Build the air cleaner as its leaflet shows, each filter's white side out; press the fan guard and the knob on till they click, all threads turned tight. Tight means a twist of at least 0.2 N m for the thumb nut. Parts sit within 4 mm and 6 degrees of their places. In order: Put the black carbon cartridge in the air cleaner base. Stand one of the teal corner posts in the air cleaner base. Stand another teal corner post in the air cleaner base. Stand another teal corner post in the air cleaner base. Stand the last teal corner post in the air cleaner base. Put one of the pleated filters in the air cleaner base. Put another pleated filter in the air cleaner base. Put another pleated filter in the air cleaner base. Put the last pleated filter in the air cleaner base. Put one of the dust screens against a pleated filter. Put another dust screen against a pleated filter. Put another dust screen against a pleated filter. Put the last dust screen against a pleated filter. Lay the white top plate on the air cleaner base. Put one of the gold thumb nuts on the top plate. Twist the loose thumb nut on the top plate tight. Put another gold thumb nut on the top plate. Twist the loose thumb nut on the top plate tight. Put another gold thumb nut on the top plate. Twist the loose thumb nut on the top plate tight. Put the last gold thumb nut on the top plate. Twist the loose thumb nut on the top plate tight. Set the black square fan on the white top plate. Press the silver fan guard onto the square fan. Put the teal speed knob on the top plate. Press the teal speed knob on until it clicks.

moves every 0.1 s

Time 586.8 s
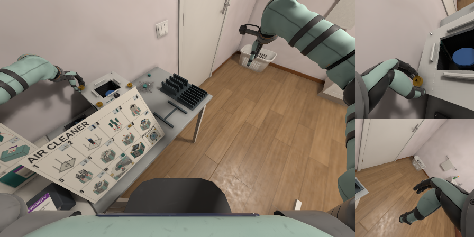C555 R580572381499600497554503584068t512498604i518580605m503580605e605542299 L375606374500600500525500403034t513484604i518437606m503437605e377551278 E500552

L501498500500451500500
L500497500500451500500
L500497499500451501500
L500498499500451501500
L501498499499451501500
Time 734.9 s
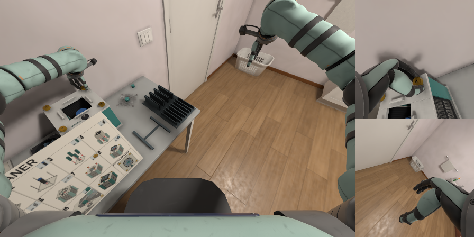C555 R580572381499600497554503584068t512498604i518580605m503580605e605542299 L377606375500600500592500462018t514476604i518446605m503446605e388546292 E500552

L500499498500550499500t500482494i499515495m501506498
L501499498500552499500
L501499497500552499500
L500499497501550499500
L500498498501549500500
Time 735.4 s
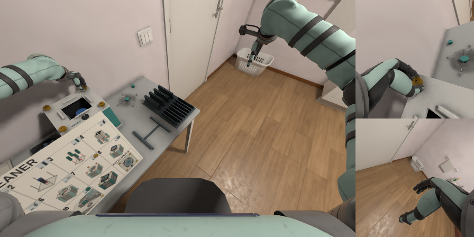C555 R580572381499600497554503584068t512498604i518580605m503580605e605542299 L377607375500600499522499402017t514476604i517446606m503446605e378547279 E500552

L500498498501549500500
L500498498500549499500
L499498499500545499500
L500499499501536499500
L501499498501520500500
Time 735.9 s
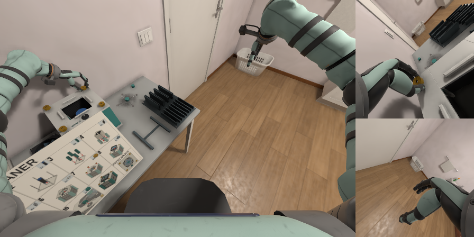C555 R580572381499600497554503584068t512498604i518580605m503580605e605542299 L377606375500600500442500419017t516476604i517446606m504447605e387556290 E500552

L501499497500506500500t496483494m500504498
hold
hold
Lt497489497i500510497m500502499
Lt499498500i500502500m500501500
Lt500501500i500499500m500499500
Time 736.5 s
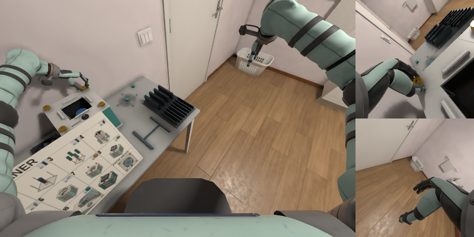C555 R580572381499600497554503584068t512498604i518580605m503580605e605542299 L377607375500600500438500422019t516477604i517444606m503446605e388556292 E500552

Lt500501500i500499500m500499500
Lt500502500i500499500m500498500
L501498498t500503500i500498500m500498500
Lt499507500i500493499m500493500
Lt498505500i500492499
Lt497503500i500496499
